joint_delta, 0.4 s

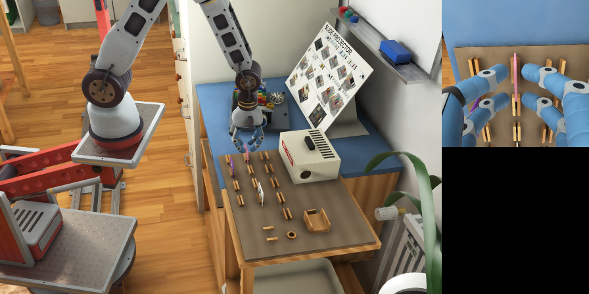R joints -6 28 129 1 24 -15, 700 43 68, 0 1 -100, 94 34 0, 14, tips 19 -15 147, 18 15 146, -18 15 147, -18 -15 147. Torso joints 412. Base. Camera 821 -1081 924, -14 78 -61, 99 17 -1

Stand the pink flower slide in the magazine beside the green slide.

R500509501500489500499i500500499m500500500r500500500 B500500500
